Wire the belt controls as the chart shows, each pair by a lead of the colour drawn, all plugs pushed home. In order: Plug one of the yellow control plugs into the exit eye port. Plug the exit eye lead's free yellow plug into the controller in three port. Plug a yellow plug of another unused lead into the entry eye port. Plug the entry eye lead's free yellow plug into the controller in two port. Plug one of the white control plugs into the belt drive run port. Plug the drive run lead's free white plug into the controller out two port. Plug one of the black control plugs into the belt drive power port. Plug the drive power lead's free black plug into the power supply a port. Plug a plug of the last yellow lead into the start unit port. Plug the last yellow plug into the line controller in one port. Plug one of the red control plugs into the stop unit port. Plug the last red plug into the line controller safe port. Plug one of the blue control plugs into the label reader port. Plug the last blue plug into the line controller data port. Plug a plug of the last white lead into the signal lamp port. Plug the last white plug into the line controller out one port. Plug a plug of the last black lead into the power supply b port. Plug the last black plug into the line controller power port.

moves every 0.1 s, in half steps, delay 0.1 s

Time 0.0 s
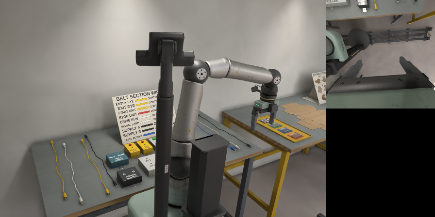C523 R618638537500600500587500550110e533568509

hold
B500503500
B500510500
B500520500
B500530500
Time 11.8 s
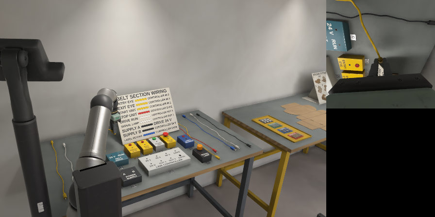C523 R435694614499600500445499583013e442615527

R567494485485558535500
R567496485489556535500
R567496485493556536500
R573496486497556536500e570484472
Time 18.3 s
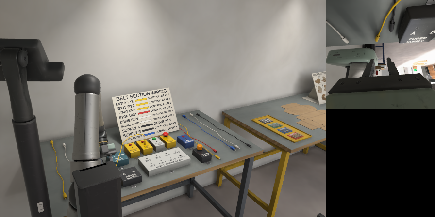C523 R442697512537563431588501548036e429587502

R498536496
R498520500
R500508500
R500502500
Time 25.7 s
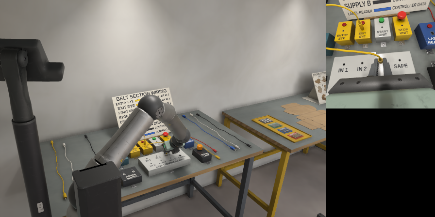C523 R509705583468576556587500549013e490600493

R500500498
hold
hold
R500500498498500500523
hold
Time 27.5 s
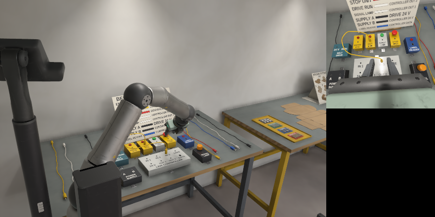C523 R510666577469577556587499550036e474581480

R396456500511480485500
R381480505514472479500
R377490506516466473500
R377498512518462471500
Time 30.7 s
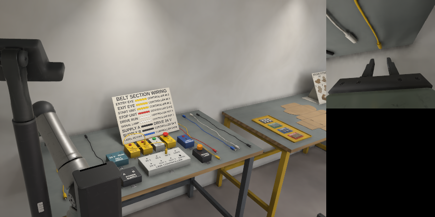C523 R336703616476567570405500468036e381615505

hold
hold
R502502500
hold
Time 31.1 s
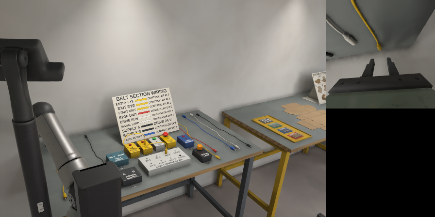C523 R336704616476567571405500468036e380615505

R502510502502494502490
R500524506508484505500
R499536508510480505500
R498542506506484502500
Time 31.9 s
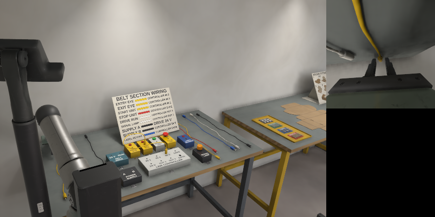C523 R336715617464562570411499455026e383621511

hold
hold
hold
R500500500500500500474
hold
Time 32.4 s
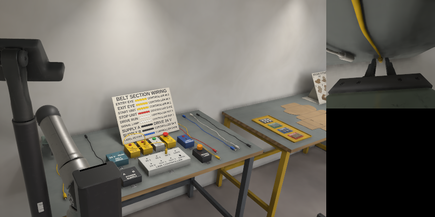C523 R336715617464562570411499455014e383621511

hold
hold
R502490500
R502472500
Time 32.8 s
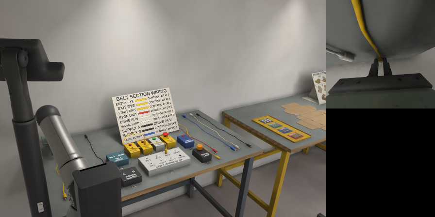C523 R336714617464562570411499455013e384621511

R508444497498504504500
R521412490491512513500
R540394481484520523500
R558394475477526532500
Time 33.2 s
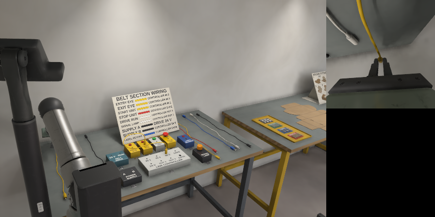C523 R341697615464562570408488464013e393607508

R573404470471530538500
R585416467469534542500
R591426467468536544500
R593438469466538543500
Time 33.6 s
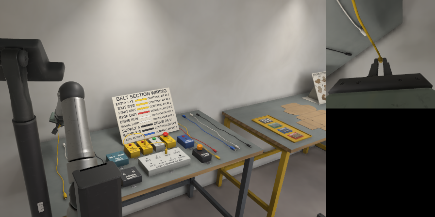C523 R359678608462566565411454494013e419590504

R595448469464540543500
R595454471465540541500e597468468
R594460473465540541500
R594466475465542541500
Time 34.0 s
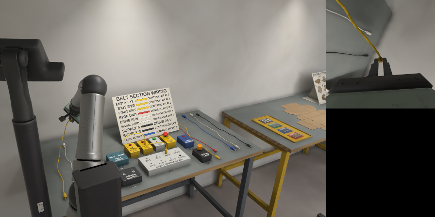C523 R380667601460569560434433534013e441582497

R596470478465544539500
R594474477463542539500
R598478480463542537500
R600480482463544537500
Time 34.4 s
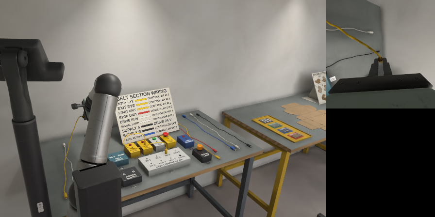C523 R401661597458573554472433569013e454579488

R600482482463546537500
R606486484463546535500
R609490487463544533500
R613496491463544531500
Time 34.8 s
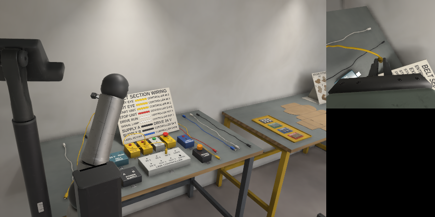C523 R424658593455575548516454587013e460577482

R619506495464544529500
R620520500464544529500
R614540505466542525500
R599566512470536522500
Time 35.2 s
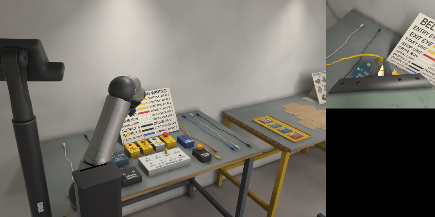C523 R451662593454578542553486584013e468581485

R571590516479528516500
R539608511487518509500
R516604505
R504588502498502500500
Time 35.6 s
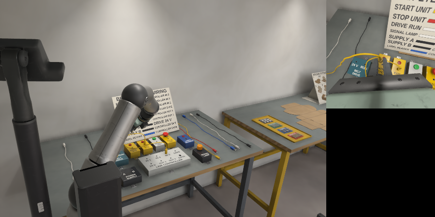C523 R461684595453579540565500576013e477591495

R500566500
R498548500
R500532500
R502518500
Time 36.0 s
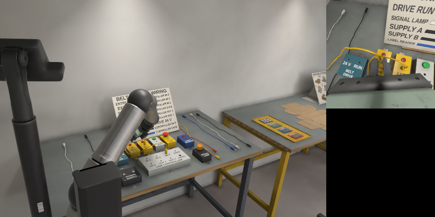C523 R461695595453579540565501576013e481597498

R500510500
R500504500
hold
hold
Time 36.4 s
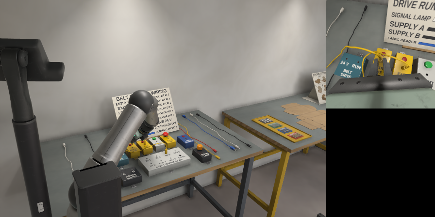C523 R461697595453579540565500576013e481597499

hold
hold
hold
hold
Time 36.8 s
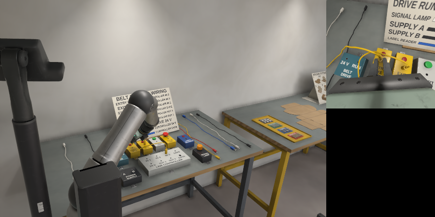C523 R461697595453579540565500576013e481597499

hold
hold
hold
R500508500
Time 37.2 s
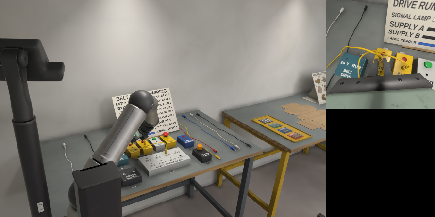C523 R461697595453579540565500576013e481597499

R498518500498500502500
R498520500
R500518500
R500516500
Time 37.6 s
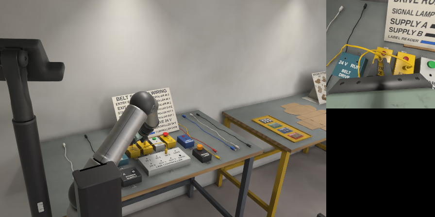C523 R461701595452579539565502576013e482599500

R500514500
R500514500
R500516500
R500520500
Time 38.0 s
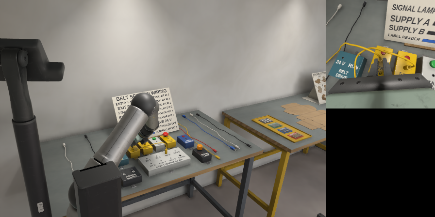C523 R461703595452578539565501576013e484601501

R500524500498500500500
hold
hold
R500508500
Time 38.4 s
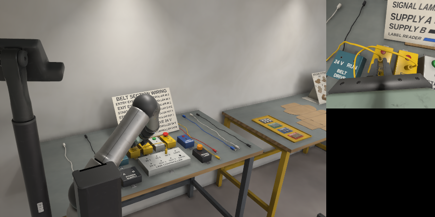C523 R461704595452578540565502576013e484602502

R500502500
hold
hold
R500500498500500500523
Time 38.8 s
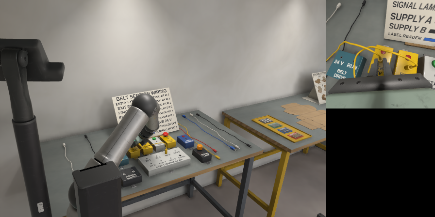C523 R461704595452579539565502576013e484602502

hold
hold
hold
R502494498
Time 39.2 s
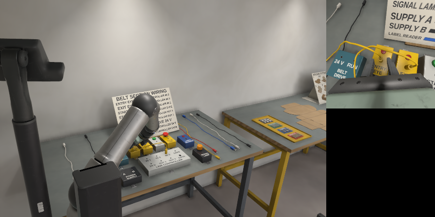C523 R461704595452579539565502576036e484602501

R508484495
R517464487
R522442482
R519420483
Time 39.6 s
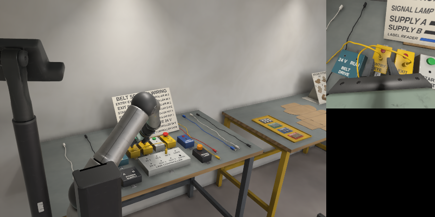C523 R464696593452579539565502576036e483597497

R511404491
R504392496
R500384498
R487390485494502502500
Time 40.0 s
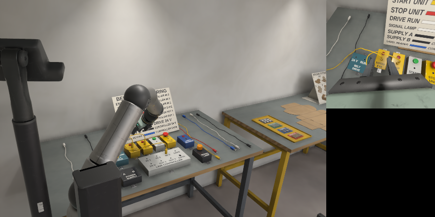C523 R466673591452579539565502576036e476587489

R467406461485506507500
R445432435475512510500
R430464416463518513500
R423490410453522516500
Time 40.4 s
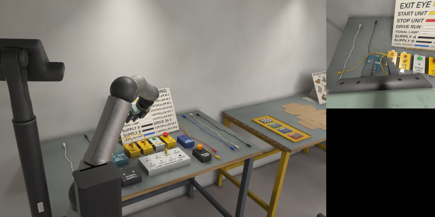C523 R455657578450582529571520567036e464577479

R425506410447526516500
R427514412445528514500
R430518416443528510500
R436522421441526505500
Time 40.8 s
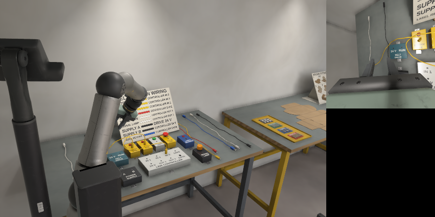C523 R439659558446584506579549536036e455573474

R438526425442526503500
R440528427442528499500
R440532427440528495500
R439536429441526491500
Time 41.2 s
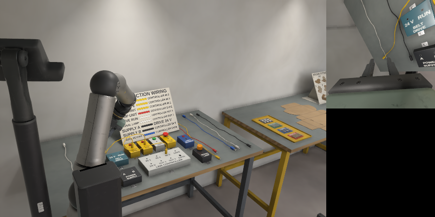C523 R425665542445581480583555494036e451572475

R441540431443524489500
R443548431443524485500
R443556433443524481500
R445568437447522480500
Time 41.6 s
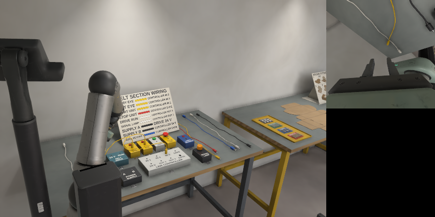C523 R412676526447573456584535458036e449575483

R450582442451518480500
R462588453457516481500
R474586468465512481500e500554578
R485574483479506488500
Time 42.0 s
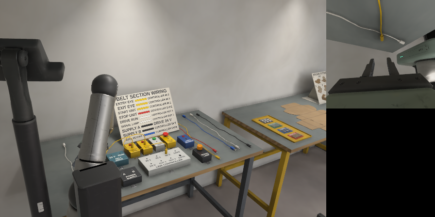C523 R404692516451564441581508442036e447582495

R493556493490504495500
R498536498
R500518500
R500508500
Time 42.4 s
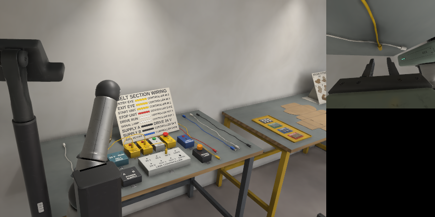C523 R402704515452561437579500439036e448591507

hold
hold
hold
R495516492500496500490
R489532485500492500500
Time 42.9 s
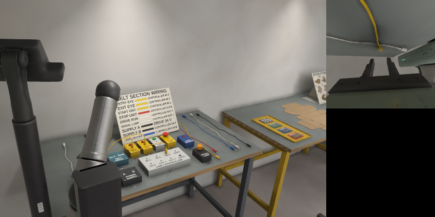C523 R402704515452562437580500439036e448592508

R489540485500492500500
R493540489
R496532496500498498500
R500522500
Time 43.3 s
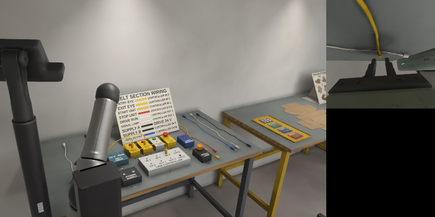C523 R400713512455561435582500443026e446597513

R500512500
hold
hold
hold
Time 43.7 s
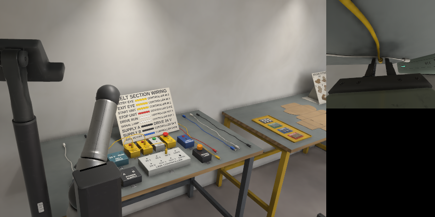C523 R400715512456562435583500444026e446598514

hold
hold
R500500500500500500474
hold
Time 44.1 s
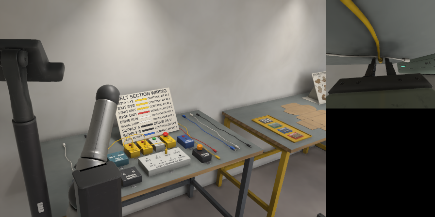C523 R400715512456562435583500444021e446598514

hold
hold
R500496500
R502480500
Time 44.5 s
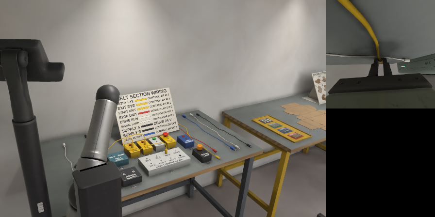C523 R400715512456562435583500444013e446598514

R504458502502500498500
R511428507513498493500
R523404514525494484500
R540396525536490477500
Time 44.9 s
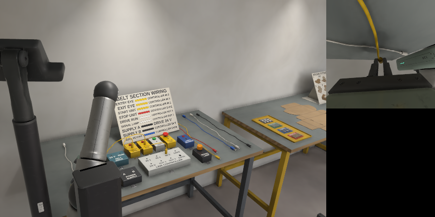C523 R402703513459568439583500444013e443584499

R555402537542486473500
R571414546548482472500
R578424550553480470500
R582434553554476472500
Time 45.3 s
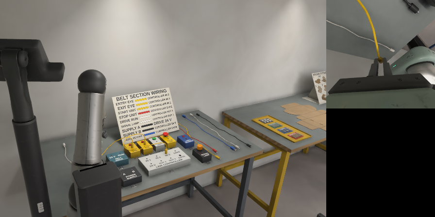C523 R416682522481592465589501455013e438570470

R584444555554472476500
R586454557552470482500
R582460555547466486500
R578466550543466489500
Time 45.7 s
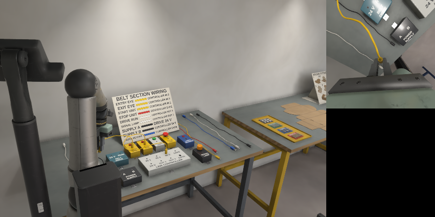C523 R434670534500600502597501475013e437566452

R570472548539468493500
R563478543532470497500
R557482539526472498500
R551484534522476500500
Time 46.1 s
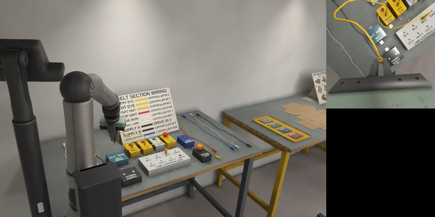C523 R449664544500596529600500499013e437566447

R548486532518476501500
R544488530516476501500
R544490530516476501500
R544490530516476501500
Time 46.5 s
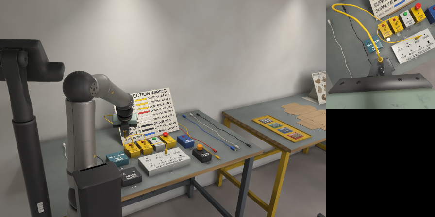C523 R460661551492591541598500518013e440566450

R548490530514476503500
R551490534514472505500
R557492539514470505500
R565494545512466505500
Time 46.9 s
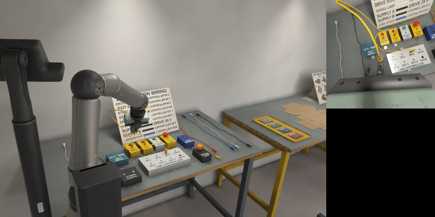C523 R471659558480585548593500537013e445568460

R572498548512464505500e564526575
R582508555511462507500
R586522555509464507500
R568556548506474504500
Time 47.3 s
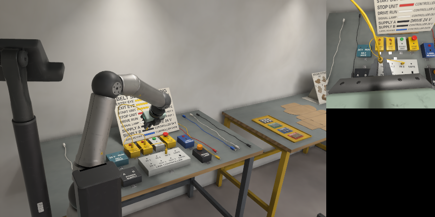C523 R488659569463580547579500562013e462576479

R548584532504484502500
R525604516
R508610505
R498594500500500498500
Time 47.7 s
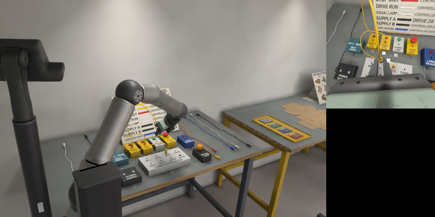C523 R497679576456578544571500570013e474587491

R498572500
R500552498
R500536498
R500524500
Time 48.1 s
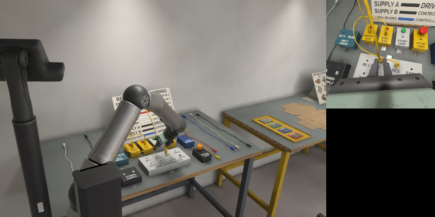C523 R497694575457579544571500570013e477592495

R500514500
R500506500
hold
hold
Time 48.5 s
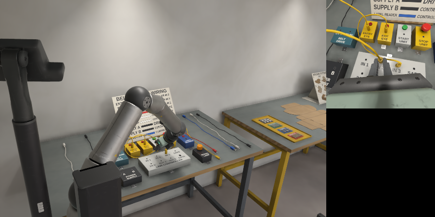C523 R497696575457579544571500570013e478592495

hold
hold
hold
hold
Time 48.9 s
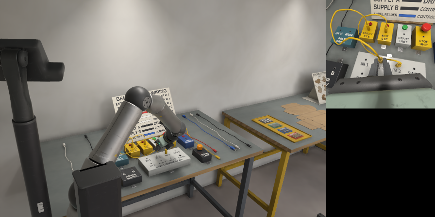C523 R497696575457579544571500570013e478592495

hold
hold
hold
hold
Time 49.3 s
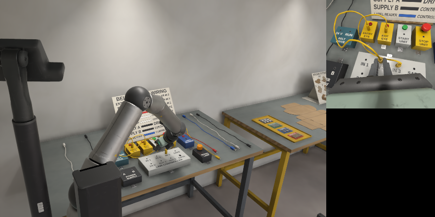C523 R497696575457579544571500570013e478592495

R500512500504500506500
R500522500507500511500
R500522500505500508500
R498518500
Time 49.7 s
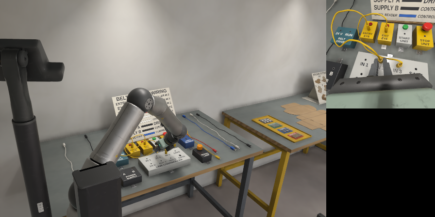C523 R497699575453575546571501570013e482595496

R500516500
R502514498
R500512500
R500514500
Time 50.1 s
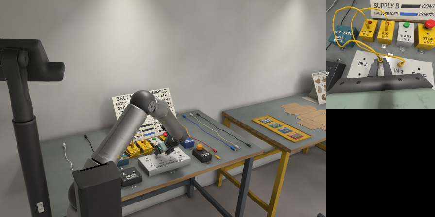C523 R496702575453575547571501570013e483597496

hold
hold
R500508500
hold
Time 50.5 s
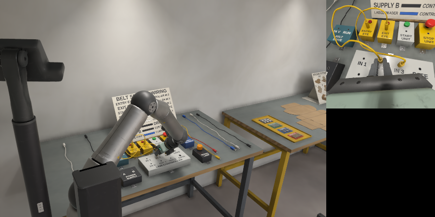C523 R496703575452574547571501570013e484597497

hold
hold
R500516500
R500522500
